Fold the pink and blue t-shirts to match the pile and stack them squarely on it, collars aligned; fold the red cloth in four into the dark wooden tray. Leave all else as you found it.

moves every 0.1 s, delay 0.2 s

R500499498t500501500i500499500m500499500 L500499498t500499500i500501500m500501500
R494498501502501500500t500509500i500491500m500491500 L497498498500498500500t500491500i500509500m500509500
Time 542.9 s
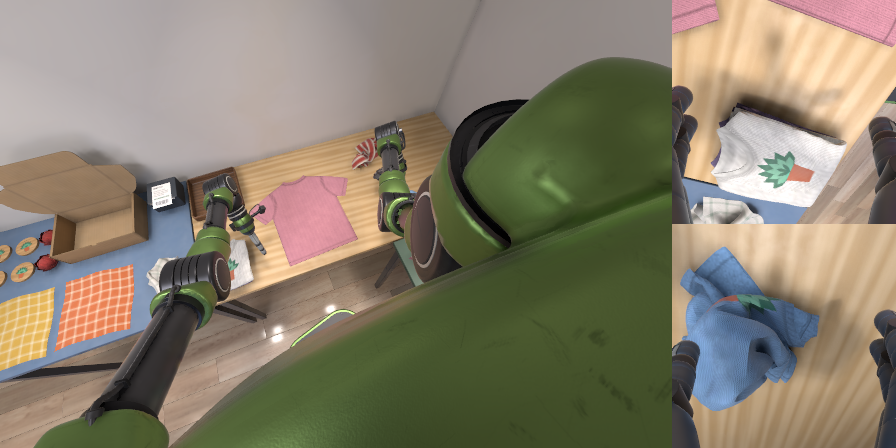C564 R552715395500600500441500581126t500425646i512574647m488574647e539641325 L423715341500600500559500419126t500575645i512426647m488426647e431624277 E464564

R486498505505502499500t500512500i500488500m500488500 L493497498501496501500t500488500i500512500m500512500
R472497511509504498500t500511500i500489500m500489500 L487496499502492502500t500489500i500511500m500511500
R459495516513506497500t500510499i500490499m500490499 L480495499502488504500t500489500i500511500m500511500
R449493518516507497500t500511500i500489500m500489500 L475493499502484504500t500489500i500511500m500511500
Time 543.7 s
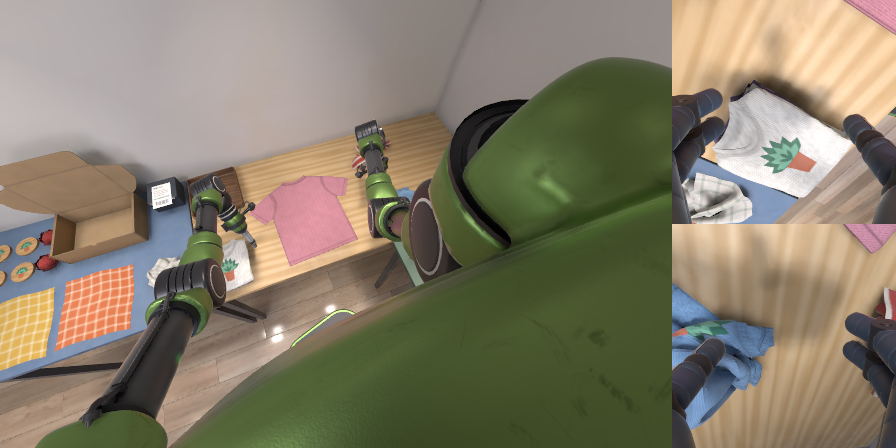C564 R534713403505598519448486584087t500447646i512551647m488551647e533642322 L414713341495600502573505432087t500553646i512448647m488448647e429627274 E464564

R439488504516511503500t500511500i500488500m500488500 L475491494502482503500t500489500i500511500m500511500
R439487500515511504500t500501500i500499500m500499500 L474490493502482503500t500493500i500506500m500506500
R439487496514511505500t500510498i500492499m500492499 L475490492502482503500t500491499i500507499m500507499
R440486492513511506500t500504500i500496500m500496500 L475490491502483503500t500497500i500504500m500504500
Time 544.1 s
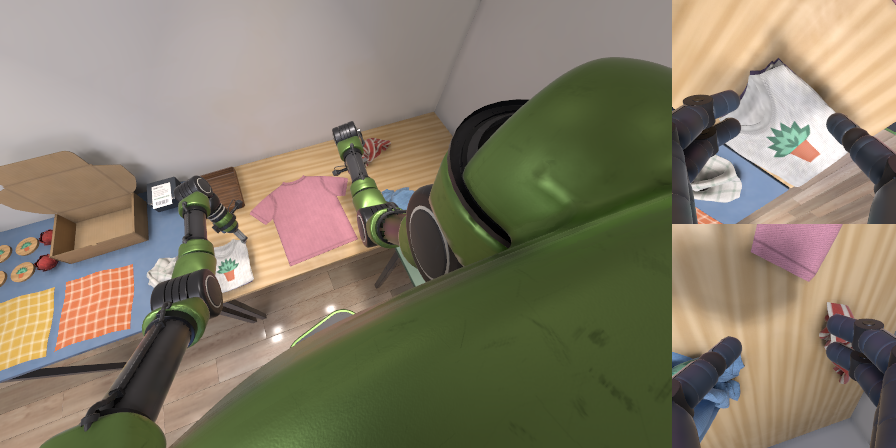C564 R515710406506593537459469586061t500460646i512538647m488538647e527644318 L406710340490600503585510448062t500540646i512461647m488461647e426631269 E464564

R440485488512511507500t500505500i500495500m500495500 L476490490501483502500t500491498i500507499m500507499
R441485484511512508500t500509499i500493499m500493499 L477489489501483502500t500481495i500515497m500515497
R442485480510512509500t500519495i500485497m500485497 L477488489501482502500t500494499i500504499m500504499
R444486477508512509500t500499500i500501500m500501500 L478488489502482501500t500506502i500497501m500497501
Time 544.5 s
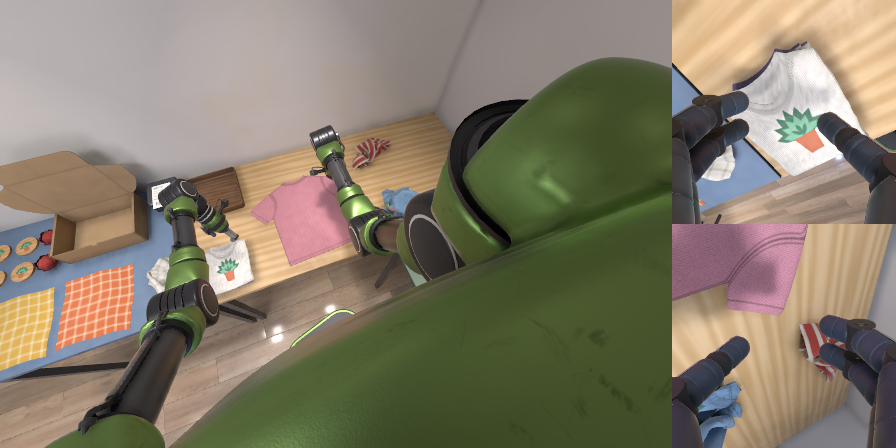C564 R496705404507587549472455585051t500465645i512534647m488534647e522645313 L398707338487599502593513465047t500532645i512467646m488467646e424633265 E464564

R445486473507512510500i500504501m500504501 L479489488502482501500t500511503
R447487469505512510500 L480488487502483501500
R449486467505512510500 L481488486501483501500
R451486464503512510500 L482488486501483501500t500501500
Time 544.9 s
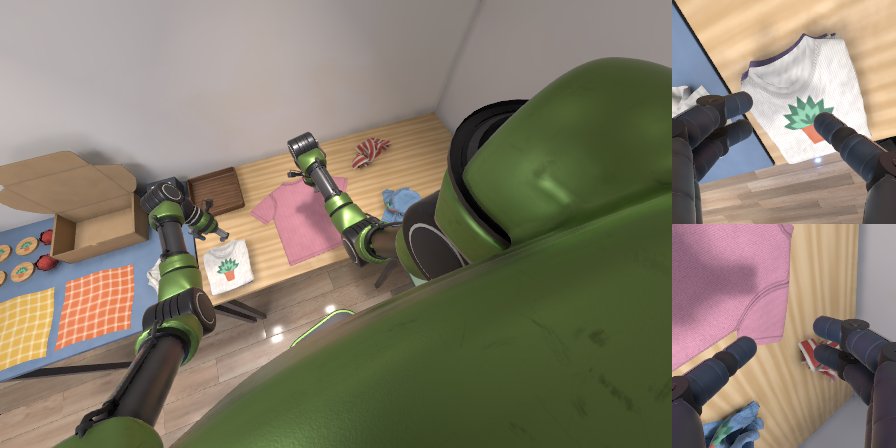C564 R478701397506583556489445583045t500468645i512531646m488531646e518647307 L391704335485599501598515485047t500532646i512468647m488468647e422636261 E464564

R453487461502512511500i500501500m500501500 L482488486501483500500
R455488458501512511500 L484488485501484500500
R457489456500512511500 L484487485501484500500
R460489453498512510500 L486487485501484499500
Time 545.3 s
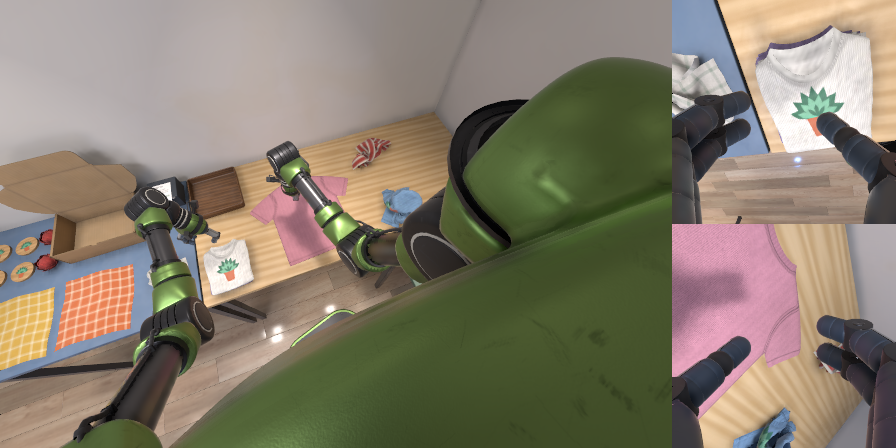C564 R462697386504581558507442581050t500466645i512533647m488533647e516648302 L385700330485599500599515504049t500534646i512467647m488467647e421638256 E464564

R463490451497511510500 L487488484501484499500
R466490450496511510500 L488488484501485499500
R468490449495510510500 L488487484501485499500
R470490447494510509500 L489487484501486499500
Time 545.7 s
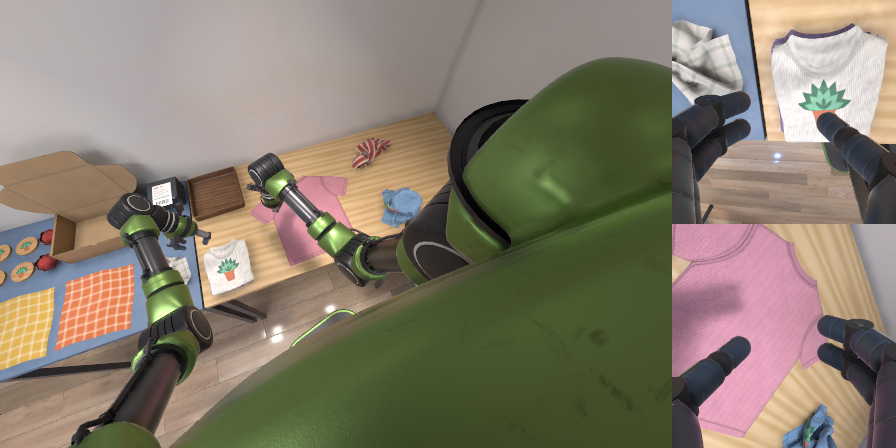C564 R449693371503582556524444580050t500466645i512533647m488533647e515649297 L380696326486599498597514521049t500534646i512467647m488467647e420640252 E464564

R472490445493510508500 L490488484501486499500
R474490444492510508500 L491488485502486499500
R477491443491509507500 L492488485501486498500
R480491443490509507500 L493487484501486498500
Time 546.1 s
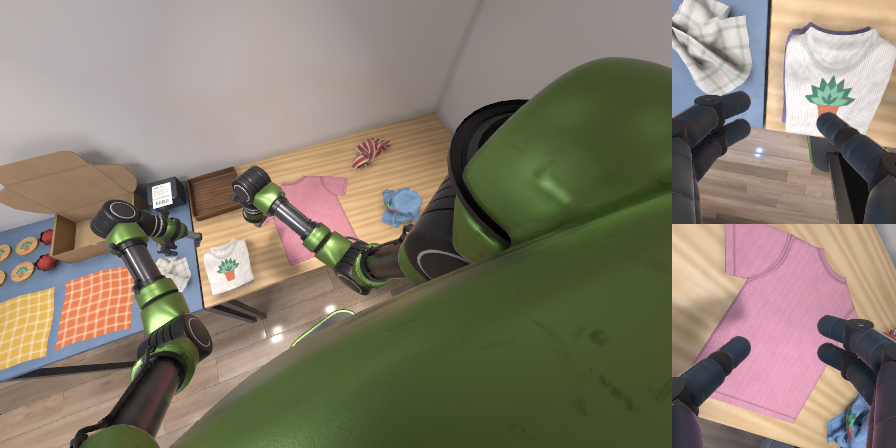C564 R439691355501586551538452579050t500466645i512533647m488533647e515650292 L377692321488599497592513536049t500534646i512467647m488467647e420642248 E464564

R482491442490508506500 L493487484501487498500
R484490441489508506500 L494487484501487498500
R486490440489508505500 L495488484501487498500
R489490440488508505500 L496487485501487498500
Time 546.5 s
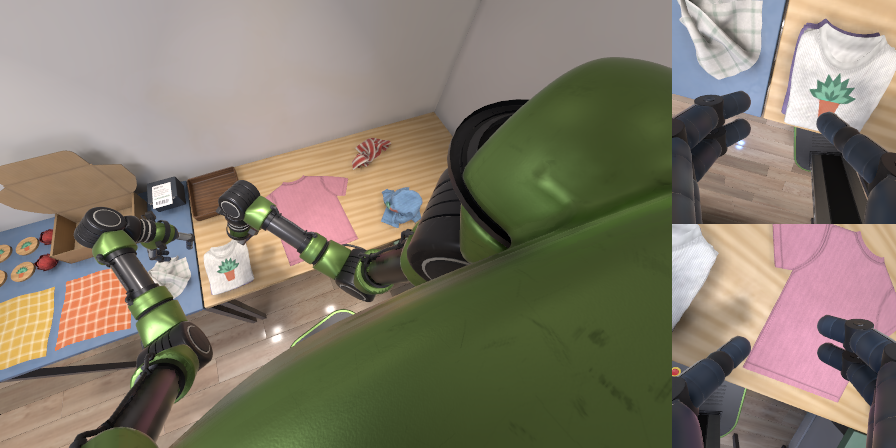C564 R432688336500591542549464579050t500466645i512533647m488533647e515651288 L374689316490599497586510550049t500534646i512467647m488467647e420644244 E464564

R491490440488507504500 L496487485502488498500
R494490440487507503500 L497487485502488498500
R495489440487506502500 L497488485502488497500
R498489440487506501500 L498488486501488497500
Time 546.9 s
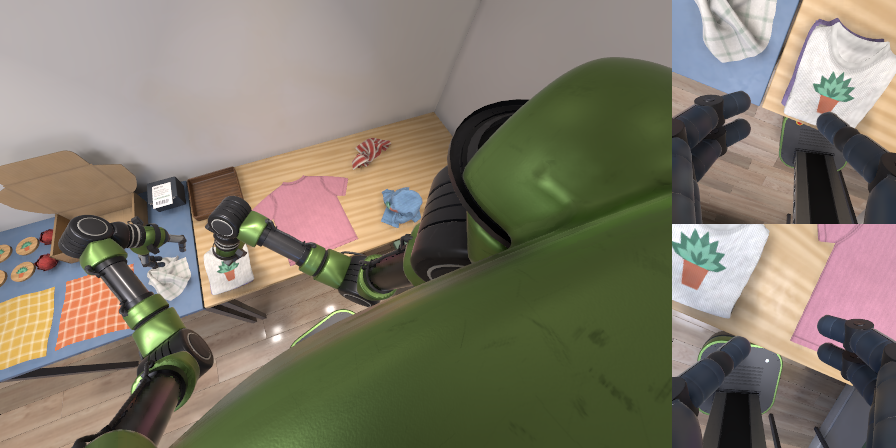C564 R428685317498595530557476578050t500466645i512533647m488533647e517652284 L372685312493600498578507562049t500534646i512467647m488467647e421645241 E464564

R500488440486506501500 L498488486501489497500
R503488440486505500500 L499488485501489497500
R504487440486505500500 L500487485502489497500
R505488446487504500500 L500488487502490498500
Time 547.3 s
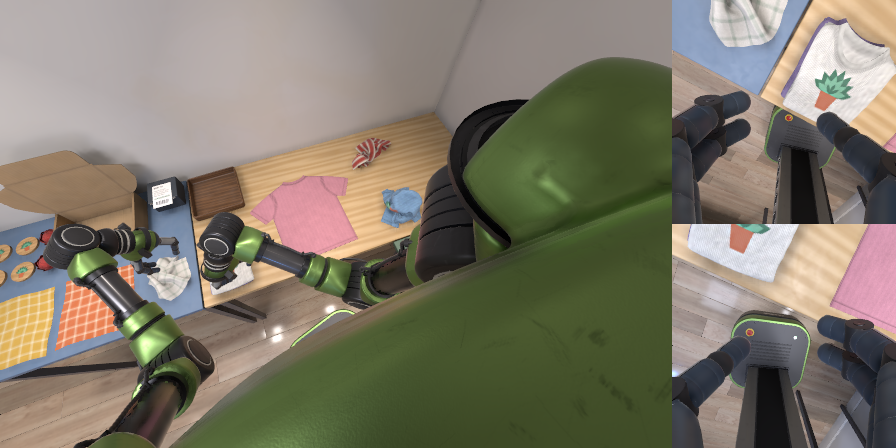C564 R427681297499599516563488577050t500466645i512533647m488533647e518652281 L371681307497600499570503572049t500534646i512467647m488467647e421647238 E464564

R506489455489503499500 L500490489501492498500
R506493470492502499500 L501494493
R504496484 L501496496500497499500
hold
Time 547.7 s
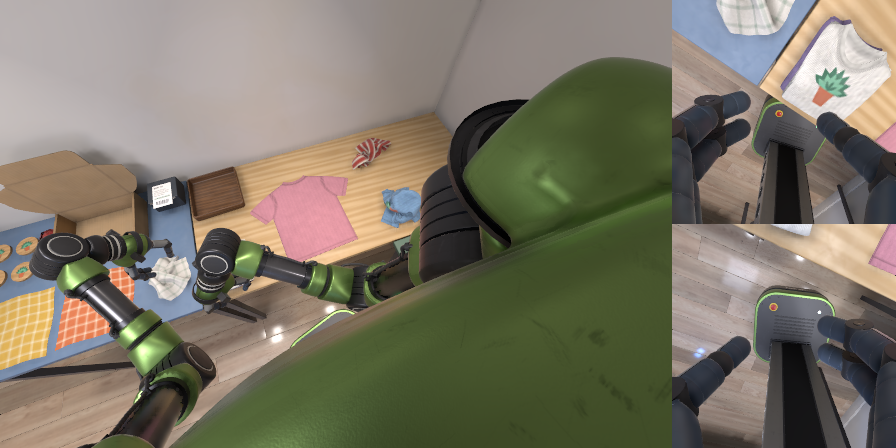C564 R428678280500600503566498575050t500466645i512533647m488533647e520653279 L371678303499600500562500579049t500534646i512467647m488467647e422648235 E464564

R501499498
hold
hold
hold
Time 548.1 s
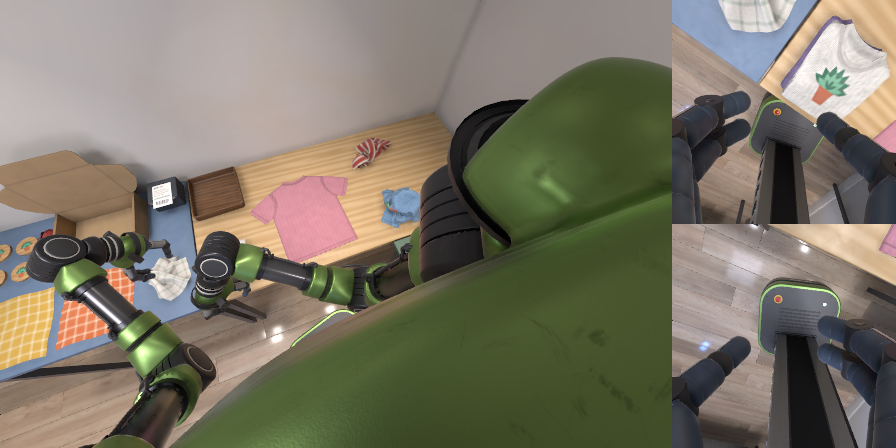C564 R429677278500600500567500574050t500466645i512533647m488533647e520653279 L371677303500600500560500580049t500534646i512467647m488467647e422648234 E464564

hold
R502499500 L502499499
R503499500 L503498499
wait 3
R501499499
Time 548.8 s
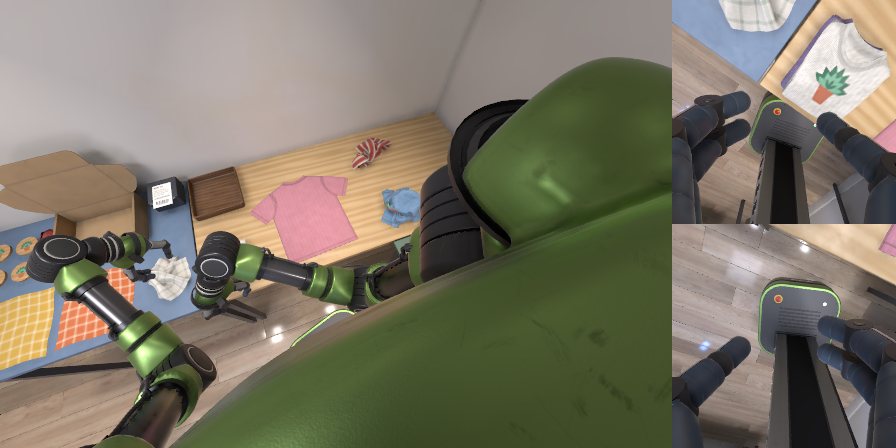C564 R429677277500600500567500575050t500466645i512533647m488533647e521653279 L371677302500600500560500580049t500534646i512467647m488467647e422648234 E464564

hold
B501500499
B504498490
B510494476
B516490459
L502500504 B522487445
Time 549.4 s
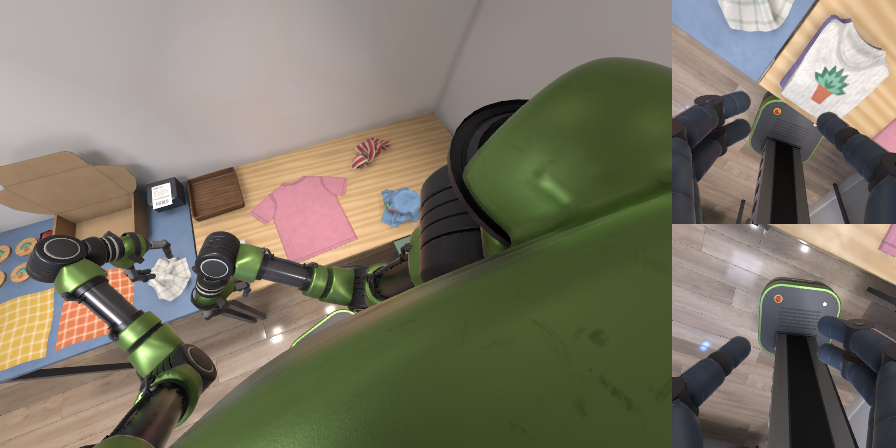C564 R429677278500600500567500575050t500466645i512533647m488533647e520653279 L371677303500600500560500580049t500534646i512467647m488467647e422648235 E464564

B527485434
B530483429
B530482427
B528483429
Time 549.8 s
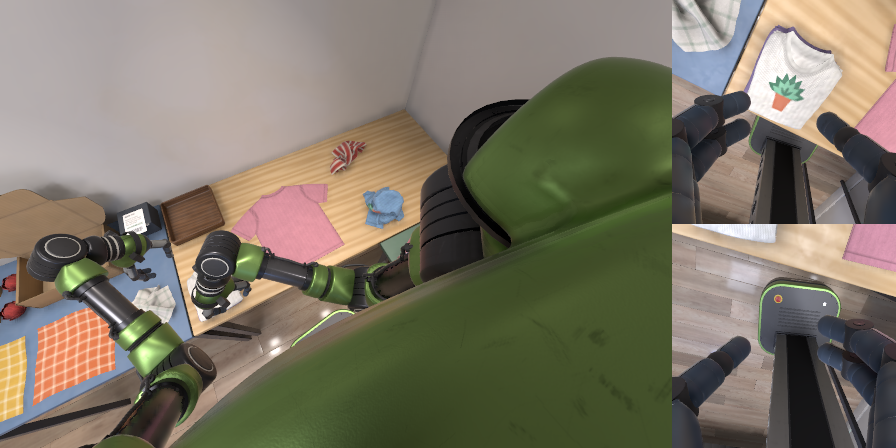C564 R429677278500600500567500574050t500466645i512533647m488533647e521653280 L371677303500600500560500580049t500534646i512467647m488467647e422648235 E464564

B525485436
B520488448
B515491462
B508495478
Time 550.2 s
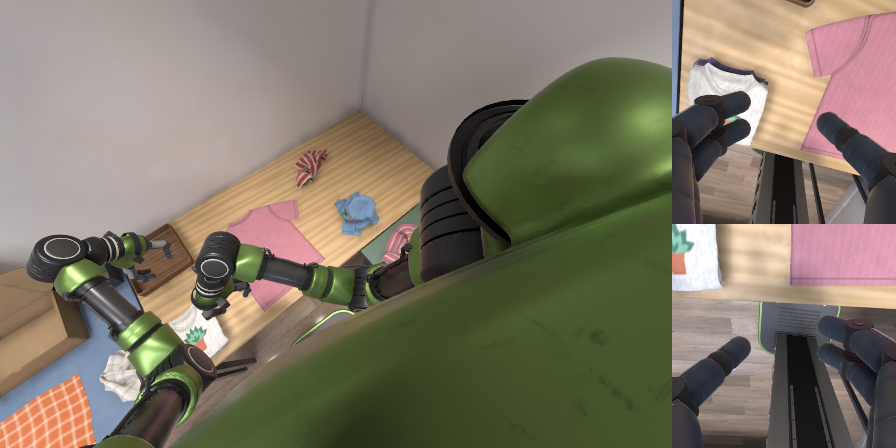C564 R429677277500600500567500574050t500466645i512533647m488533647e521653277 L372677302500600500560500580049t500534646i512467647m488467647e423648233 E464564

hold
hold
hold
hold
